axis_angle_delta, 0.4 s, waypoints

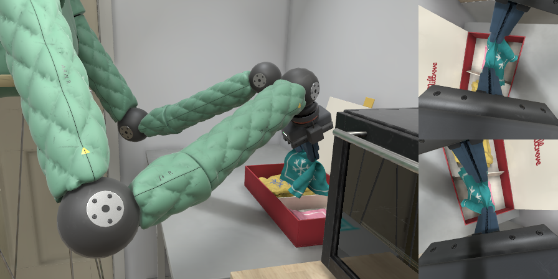R 728 -295 224, 43 27 -86, 90 -8 43, 2. L 735 -220 224, 38 -35 -86, -90 9 -43, 2. Base. Camera 199 -1071 506, 30 92 -26, 95 -31 1

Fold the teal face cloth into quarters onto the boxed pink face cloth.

right position: 6.4 -0.8 -0.7; rotation: -0.09 -0.99 -0.09 4.3; gripper: 0.3
left position: 6.4 -0.9 -0.6; rotation: -0.10 -0.99 0.11 3.9; gripper: 0.3
base: 0.0 0.0 0.0
